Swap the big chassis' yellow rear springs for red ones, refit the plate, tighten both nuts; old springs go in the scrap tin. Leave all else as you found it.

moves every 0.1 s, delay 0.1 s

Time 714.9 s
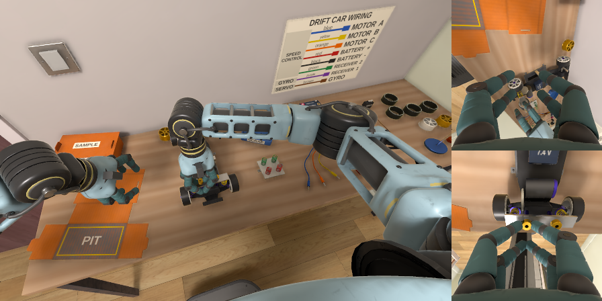C552 R485628321507599485592500540010t519487631i519513631m481504630r481493630e557572319 L441611316515589543498457590036t519526631i519474631m481474631r481526631e382578238 E483553

R506500504500451500500i502486494
R504499503500465500500t499506498i502489496m500491496r500509496
R502499500500487500500t500502500i501496499m500497499r500503499
R501499498500508500500t500499500i500501500m500501500r500499500
R499498496500530500500t500497500i500503500m500503500r500497500
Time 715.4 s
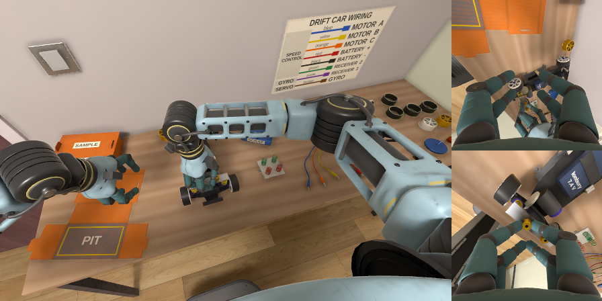C552 R487628323515599492547500588011t519487631i519514631m481505631r481493631e555568320 L441611316515589543498457590036t519526631i519474631m481474631r481526631e382578238 E483553

R497498495500546500500t500495500i500505500m500505500r500495500
R495498494500559500500t500492500i500507499m500512500r500490500
R493498494500566501500t500496500i500503500m500511500
R492499496500570501500t500499500m500509500e510514495
R492499498500571500500i500499500r500497500e511515494
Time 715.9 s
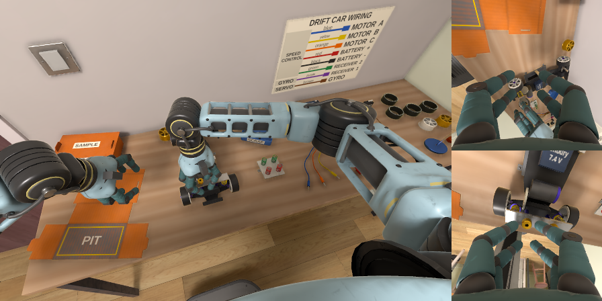C552 R485627321507599485591500541025t519479631i519520631m481515631r481484631e557571319 L441611316515589543498457590036t519526631i519474631m481474631r481526631e382578238 E483553

R491499500500571500500t500501500r500498500
R492499502500571500500
R492500504500571501500
R494500505500571501500
R495500506500571501500
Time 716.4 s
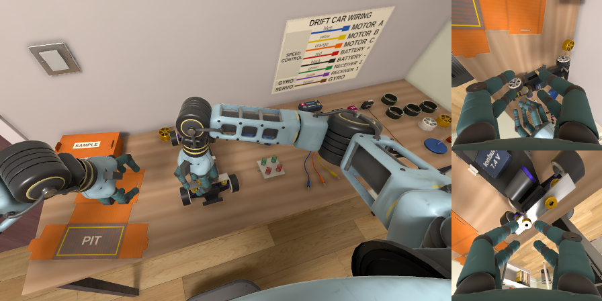C552 R481627322490599486581500442024t519480631i519520631m481520631r481481631e562576316 L441611316516589543498457590036t519526631i519474631m481474631r481526631e382578238 E483553

R497499507500571500500
R498499508499571500500
R500499508500570500500
R502500509500571500500
R504500508500571500500t500505500i500495500m500495500r500505500
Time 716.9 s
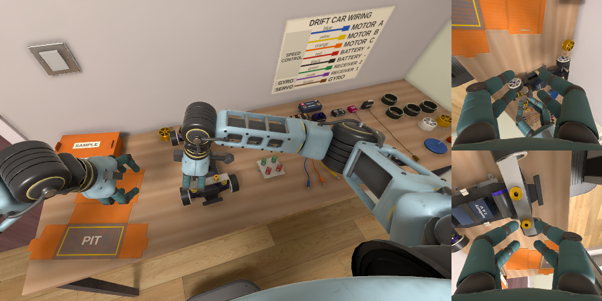C552 R479627326483599502490500400023t519480631i519520631m481520631r481480631e564581314 L441611316515589543498457590036t519526631i519474631m481474631r481526631e382578238 E483553

R506501507500571501500
R508501506500569501500t500505500i500495500m500495500
R508502504501563500500t500505500i500495500m500495500r500505500
R507502502500553500500t500501500i500495500m500495500r500505500
R505501500500535500500i500499500m500495500
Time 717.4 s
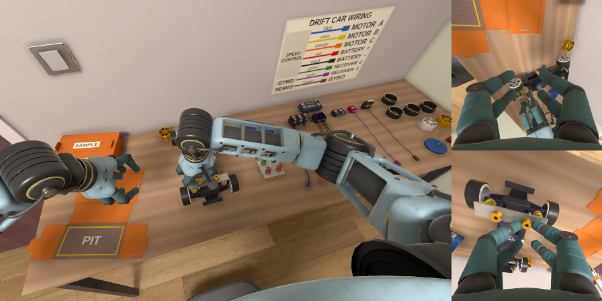C552 R482627329492598515410500456013t519486631i519515631m481514631r481486631e561586311 L441611316515589543498457590036t519526631i519474631m481474631r481526631e382578238 E483553

R503501500m500495500r500505500
Rm500495500r500505500
Rm500495500r500505500
Rm500496500r500505500
R500500499501497500500t500504499i500493498m500496498r500504498
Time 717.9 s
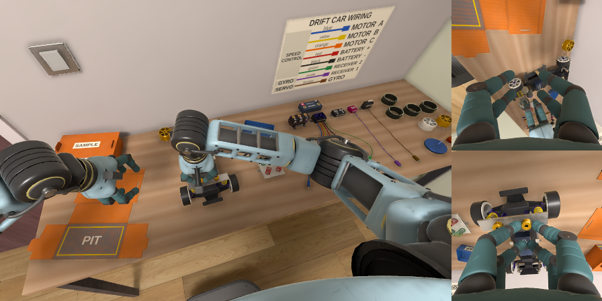C552 R483628330497599517401500486013t519485631i519515632m481507631r481492631e559588310 L441611316515589543498457590036t519526631i519474631m481474631r481526631e382578238 E483553

R499501498501485500500t500508497i500488495m500491495r500508495
R497501497500468500500t500510496i500485494m500487493r500512493
R495501496500450500500m500488494
R494500495500438500500
R494500493500432500500
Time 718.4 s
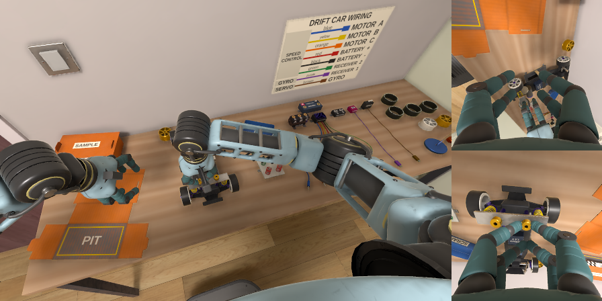C552 R482628329492598516410500457010t519487631i519513631m481505630r481494630e561586311 L441611316515589543498457590036t519526631i519474631m481474631r481526631e382578238 E483553

R495500491500430500500
R497500490500430500500
R499500490500429500500
R501500490500429500500
R503500490500429500500
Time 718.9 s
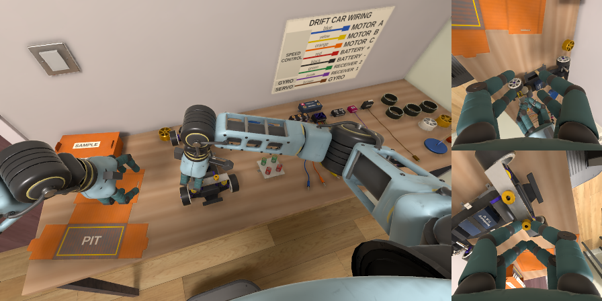C552 R479628326483599502489500401010t519486631i519513631m481505630r481494630e564581314 L441611316515589543498457590036t519526631i519474631m481474631r481526631e382578238 E483553

R505500490500429500500
R506500491500429501500
R508500493500429501500
R509500495500429500500
R510500497500429500500
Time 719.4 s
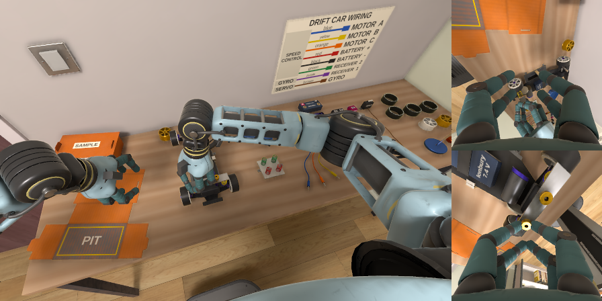C552 R481628322490599487581500441010t519486631i519513631m481505630r481494630e562576317 L441611316515589543498457590036t519526631i519474631m481474631r481526631e382578238 E483553

R510500498500429500500
R510500500499429500500
R510500502500430500500
R508499503500433500500
R507499504500439500500
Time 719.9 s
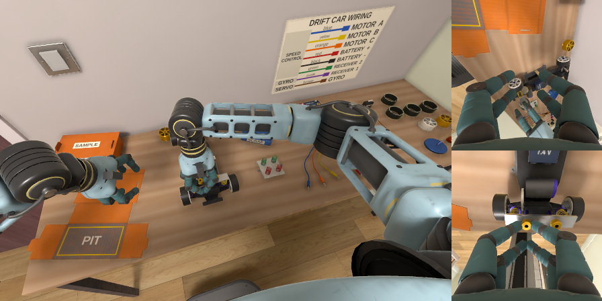C552 R485628321507599484592500540010t519487631i519513631m481505630r481494630e557571319 L441611316515589543498457590036t519526631i519474631m481474631r481526631e382578238 E483553

R505498504500451499500
R503498503500464500500
R502498501500479500500
hold
R501498499500497500500
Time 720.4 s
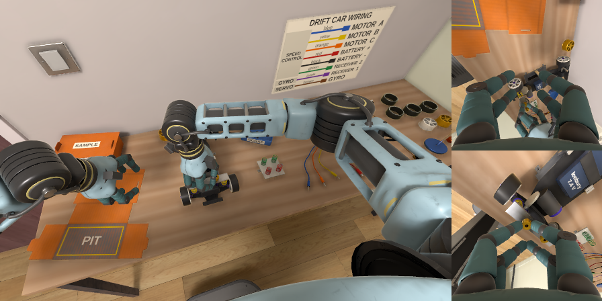C552 R487627323515599492545500589010t519487631i519513631m481505630r481494630e555568320 L441611316515589543498457590036t519526631i519474631m481474631r481526631e382578238 E483553

hold
hold
R500499498500508500500t500506498i500489496m500492496r500508496
R500499497500518500500t500502500i500496499m500497499r500503499
R498498495500534501500t500499500i500501500m500501500r500499500
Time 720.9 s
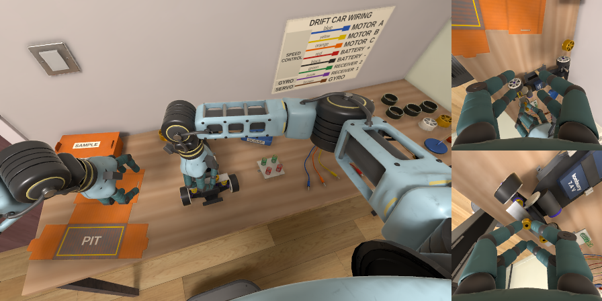C552 R487627323516598492547500588011t519487631i519514632m481505630r481494630e555568320 L441611316515589543498457590036t519526631i519474631m481474631r481526631e382578238 E483553

R497497494500547501500t500497500i500503500m500503500r500497500
R495498494500558500500t500495500i500505500m500505500r500495500
R493498494500565500500t500493500i500506499m500512500r500490500
R492499496500569500500t500497500i500503499r500490500
R492500498500571500500
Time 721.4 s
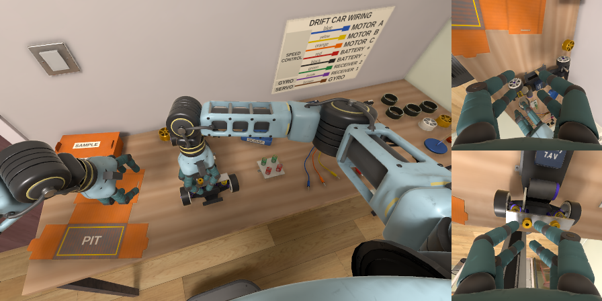C552 R485627321506599484595500532024t519480631i519520631m481514631r481486631e557570319 L441611316515589543498457590036t519526631i519474631m481474631r481526631e382578238 E483553

R492500500500571500500e512514494
R492500502500571500500
R493500503500571500500r500499501
R493500505500571500500
R495500506500570500500
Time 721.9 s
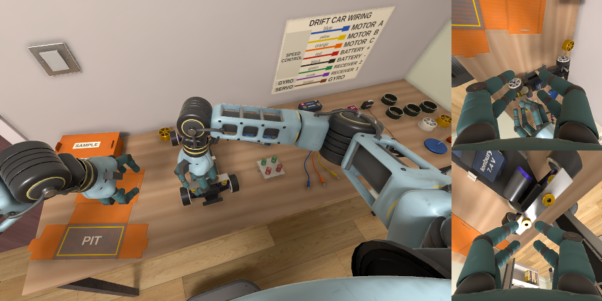C552 R480627322488599488568500426024t519480631i519520631m481519631r481480631e563577316 L441612316515589543498457590036t519526631i519474631m481474631r481526631e382578238 E483553

R497500507500570501500
R499499508501570501500
R500500508500571500500
R502500509500571500500
R504500508500571500500t500505500i500495500m500496500r500506500
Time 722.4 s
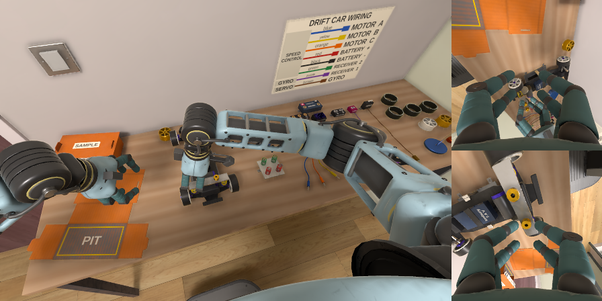C552 R479627326483599503481500402024t519480631i519520631m481519631r481480631e564580314 L441612316515589543498457590036t519526631i519474631m481474631r481526631e382578238 E483553

R506500507500571500500
R507501505500570500500t500505500m500496500r500506500
R507502504501563500500t500505500i500495500m500496500r500506500
R507502502501553500500t500501500i500495500m500496500r500506500
R505502500501535500500i500498500m500496500r500506499
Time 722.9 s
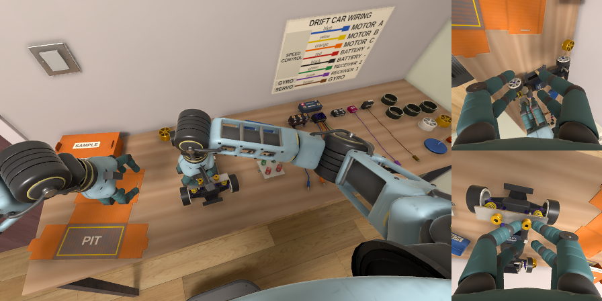C552 R482627329494598516407500463013t519486632i519515631m481514631r481488632e561585312 L441612316515589543498457590036t519526631i519474631m481474631r481526631e382578238 E483553

Ri500501500m500496501r500506500
Rm500496501r500505500
Rm500495500
Rm500494500
R500500499500497500500t500504498i500494498m500495497r500505497
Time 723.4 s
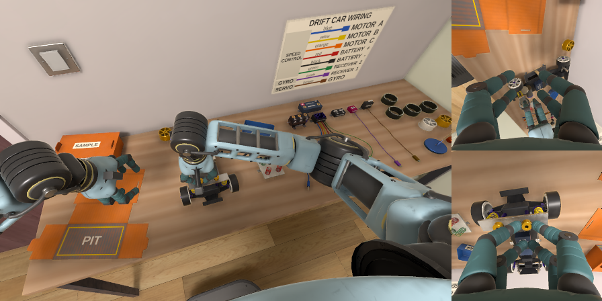C552 R483628330498598518401500485014t519485631i519515631m481509632r481494632e559587311 L441612316515589543498457590036t519526631i519474631m481474631r481526631e382578238 E483553

R498500499500484500500t500507497i500489496m500490495r500510495
R496500498500468500500t500510496i500485494m500487492r500514492
R495500496500451501500t500509497i500487495m500488494
R494500495499439501500m500488494
R494500493499432500500r500512494
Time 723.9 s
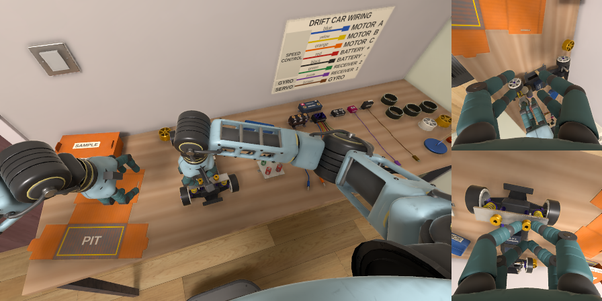C552 R481628329491598515415500448010t519486631i519513631m481507631r481496630e561585312 L441612316515589543498457590036t519526631i519474631m481474631r481526631e382578238 E483553

R495500492500430500500
R497500490500429500500
R499500490500429501500
R501500490500429501500
R503500490500429501500
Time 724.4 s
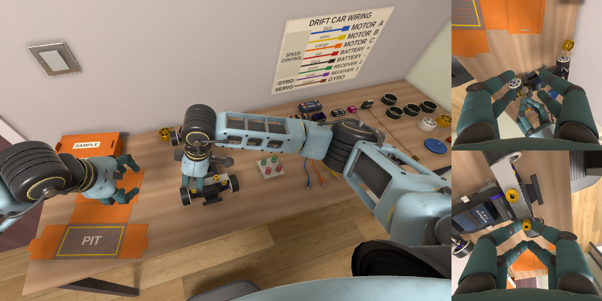C552 R479628325483599500501500400010t519486631i519513631m481507631r481496630e564580314 L441612316515589543498457590036t519526631i519474631m481474631r481526631e382578238 E483553

R505500491500430500500
R506500491500429500500
R507500493500429500500
R509500494500429500500
R510500496500429500500
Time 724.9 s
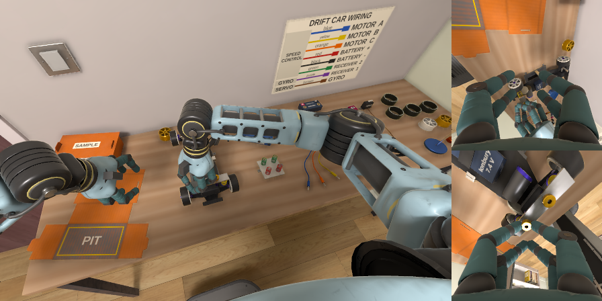C552 R481628322492599485587500451010t519487631i519513631m481507631r481496630e562575317 L441612316515589543498457590036t519526631i519474631m481474631r481526631e382578238 E483553

R510500498500429500500
R510500500500429500500
R510499502500430500500
R509499503500434500500
R507498505499439500500
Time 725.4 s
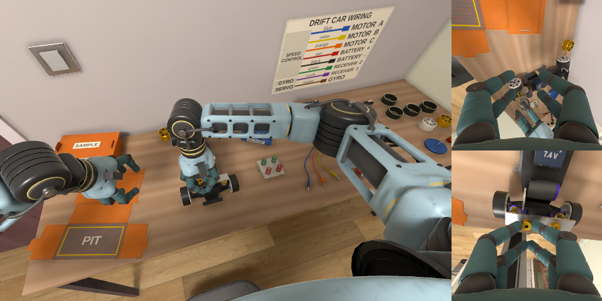C552 R486628322509599486587500550010t519487631i519513631m481507631r481496630e557571319 L441612316515589543498457590036t519526631i519474631m481474631r481526631e382578238 E483553

R505498504499451500500
R504497503500464500500
R502498501500480500500
R502498500500491500500
hold
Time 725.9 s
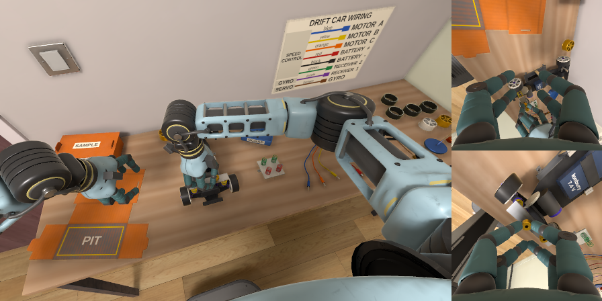C552 R487627323516598492543500590010t519487631i519513631m481507631r481496630e555567320 L441612316515589543498457590036t519526631i519474631m481474631r481526631e382578238 E483553

hold
hold
R501495499
R502489499
R511484500500504500500
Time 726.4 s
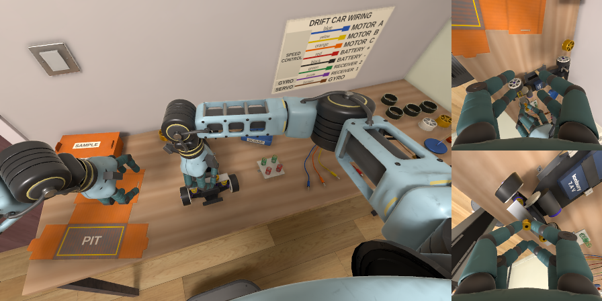C552 R487626323516598492543500590010t519487631i519513631m481507631r481496630e555567320 L441612316515589543498457590036t519526631i519474631m481474631r481526631e382578238 E483553

R523484501500510500500
R540490502500517500500
R554497502500523500500
R563502503500527500500
R566504503500529500500
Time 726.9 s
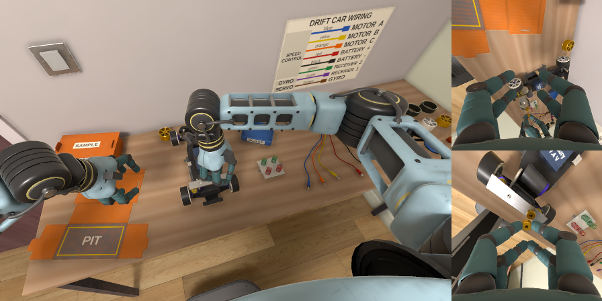C552 R501622324513599490560500580010t519487631i519513631m481507631r481496630e567565320 L441612316516589543498457590036t519526631i519474631m481474631r481526631e382578238 E483553

R567505504500530500500
R567505504500530499500
R567506504499530499500
R566508504499531499500
R563516504499533499500
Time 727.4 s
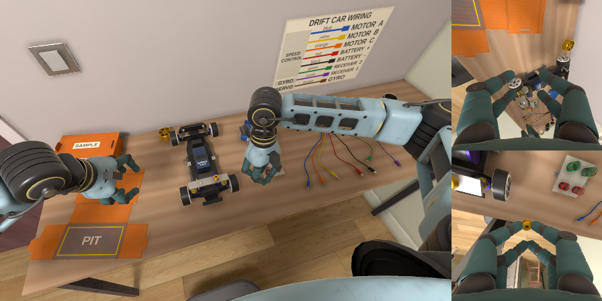C552 R529624325507599485589501546010t519487631i519513631m481507631r481496630e594563309 L441612316516589543498457590036t519526631i519474631m481474631r481526631e381578238 E483553

R556527504500535499500
R540542503500535499500
R523553502500534499500
R509557501500530500500 L500500499
R501554500501525500500
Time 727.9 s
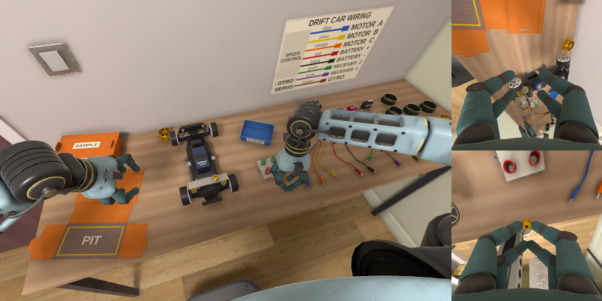C552 R547640327499598482600500497010t519487631i519513631m481507631r481496630e608562296 L441611317515589543498457590036t519526631i519474631m481474631r481526631e381578238 E483553

R498543499501518500500
R498533498501512500500
R499523499
R499516499t500506498i500490496m500491496r500509496
R499509499t500502500i500496499m500497499r500503499
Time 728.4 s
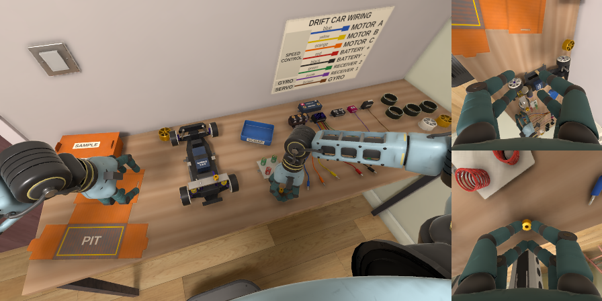C552 R547656327495598483597500475010t519487631i519513631m481507631r481496630e606568296 L441612316515589543498457590036t519526631i519474631m481474631r481526631e381578238 E483553

Rt500499500i500501500m500501500r500499500
Rt500497500i500503500m500503500r500497500
Rt500495500i500505500m500505500r500495500
Rt500488500i500512500m500513500r500484500
Rt500486500i500514500m500513500r500485500
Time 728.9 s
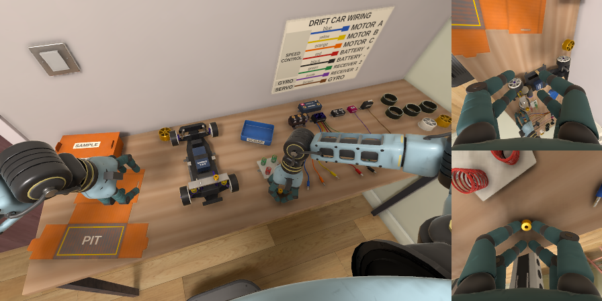C552 R547658327495599484597500475016t519484630i519515630m481511631r481491631e605569297 L441612316515589543498457590036t519526631i519474631m481474631r481526631e382578238 E483553

Rt500487501i500514501r500488500
Rt500491501i500511501
Rt500500501i500503501
R500500499t500502500i500496500m500496499r500504499
R500496499t500508499i500488498m500489497r500511497
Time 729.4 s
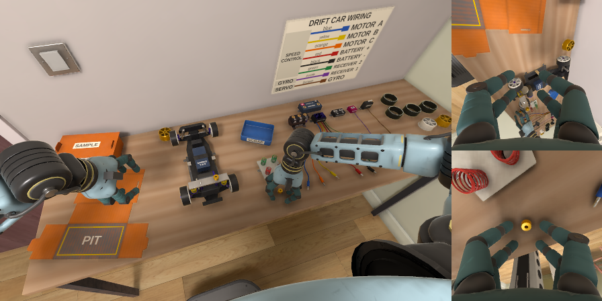C552 R547658327495599484597501475040t519472631i519528631m481523631r481477631e605569297 L441612316515589543498457590036t519526631i519474631m481474631r481526631e381578238 E483553

R500489499499501500500t500512497i500482495m500482494r500518494
R499475499500510500500i500484496m500484495r500516495
R497462500500521500500t500508498i500488497
R496451501500535500500t500498503i500507504m500512505r500488505
R494445502499545500500m500513505r500487505
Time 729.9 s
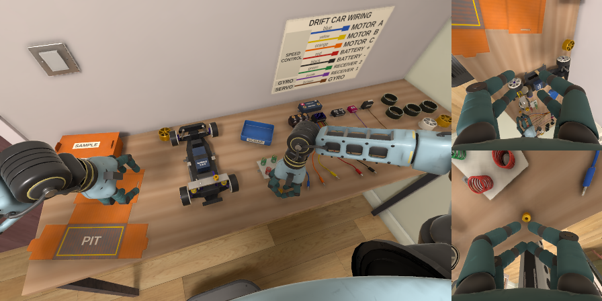C552 R546649327493599485592501461008t519485628i519509627m481507627r481493627e607566295 L441612316515589543498457590036t519526631i519474631m481474631r481526631e381578238 E483553

R491445503499551500500t500496502
R488448504499554500500m500505501r500495501
R481456504499554500500
R474464504499554500500
R465474504500554500500e489501515
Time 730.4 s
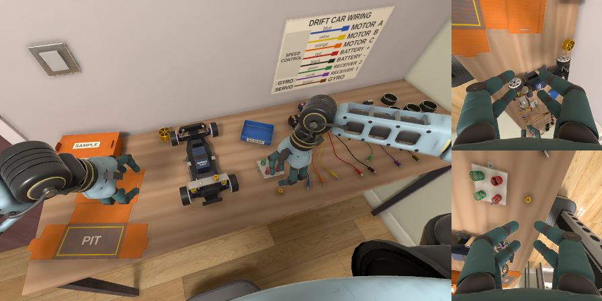C552 R541628329484598493541500409023t519480631i519519631m481519631r481481631e612559291 L441612316515589543498457590036t519526631i519474631m481474631r481526631e381578238 E483553

R459482503500554500500e482506522
R452491503500554500500e474511529
R448497502500554500500
R445500502500554501500
R445502501500554501500
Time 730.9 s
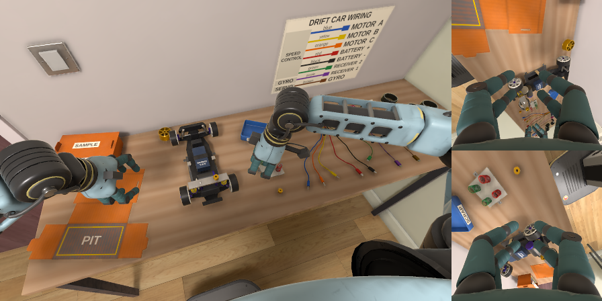C552 R522622332485599506464500407023t519480631i519519631m481519631r481481631e604562300 L441611316515589543498457590036t519526631i519474631m481474631r481526631e381578238 E483553

R445502500500554501500
R447503499500553500500
R451503498501550500500
R458503498501544500500
R470506498501532501500
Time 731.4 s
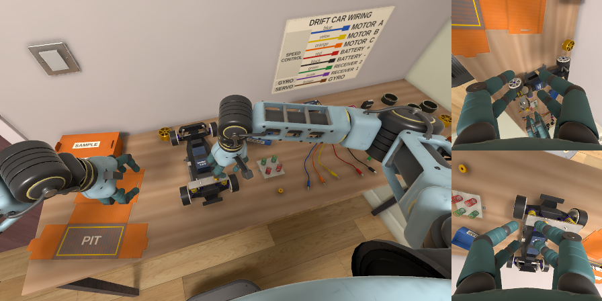C552 R500623333494599515409501458023t519480631i519519631m481519631r481481631e582571313 L441611316515589543498457590036t519526631i519474631m481474631r481526631e382578238 E483553

R483510498501519501500t500505500i500495500m500495500r500505500
R493513499501509501500
R499513499t500505500i500495500m500495500r500505500
R501509499t500505500i500495500m500495500r500505500
Rt500502500i500495500m500495500r500505500
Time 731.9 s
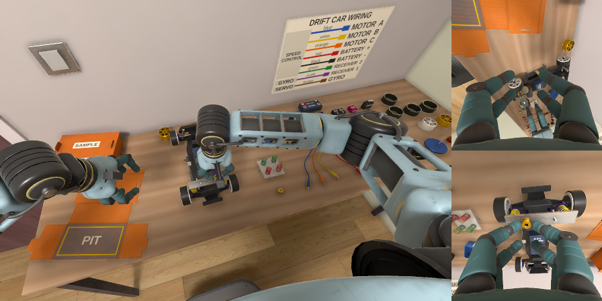C552 R494628333497598517402500481013t519485631i519515631m481515631r481486631e571575315 L441611316515589543498457590036t519526631i519474631m481474631r481526631e382578238 E483553

Rt500499500i500500499m500495500r500505500
Rt500499500i500500499m500495500r500505500
Rm500495500r500505500
Rm500495500r500505500
Rt500503499i500496499m500496498r500504498
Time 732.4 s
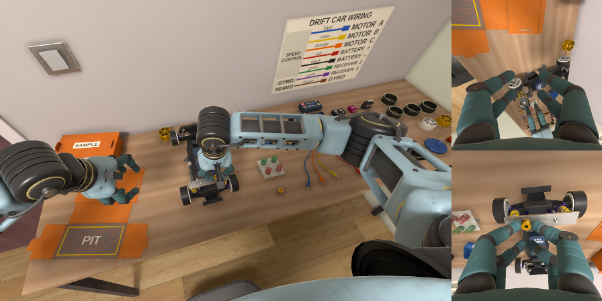C552 R494628333497598517402500481014t519485631i519515631m481508631r481493631e572576315 L441611316515589543498457590036t519526631i519474631m481474631r481526631e382578238 E483553

R500500499500497500500t500507497i500490496m500491495r500509495
R499500499500484500500t500511496i500484494m500486492r500514492e503494502
R497500498500468500500r500514492
R495500496500450500500t500507498i500490497m500491496r500509496
R494500495500438500500t500505498i500492497m500493497r500507497
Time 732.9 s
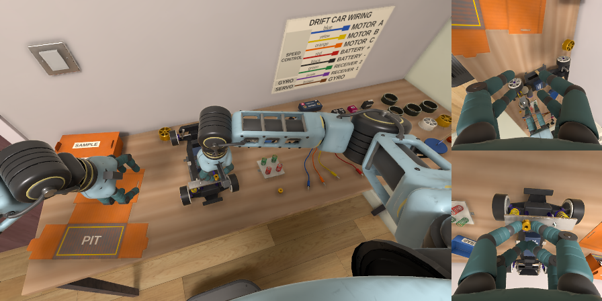C552 R493628332493598516408500460011t519486630i519513630m481506630r481495630e572574315 L441611316515589543498457590036t519526631i519474631m481474631r481526631e382578238 E483553

R495500493500432501500t500507498i500490496m500491496r500509496
R496500492500430501500t500508497i500488495m500490495r500510495
R497500491500429500500t500509497i500486495m500488494r500512494
R499500490500429500500t500510496i500485494m500487493r500514493
R501500489500429500500i500485493
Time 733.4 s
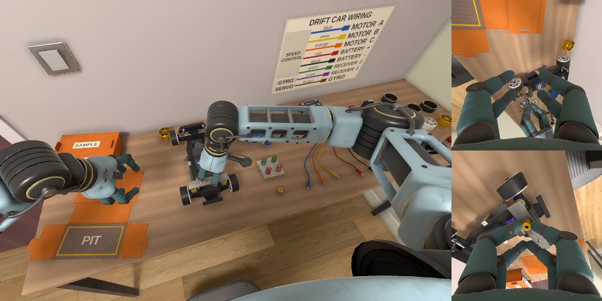C552 R490628329483599503484500401011t519486631i519513631m481506630r481494630e575571316 L441611316515589543498457590036t519526631i519474631m481474631r481526631e382578238 E483553

R503500490500429501500
R505500490500428501500
R506499491500428500500e489492505
R508499493500429500500e487490506
R509500495500429500500
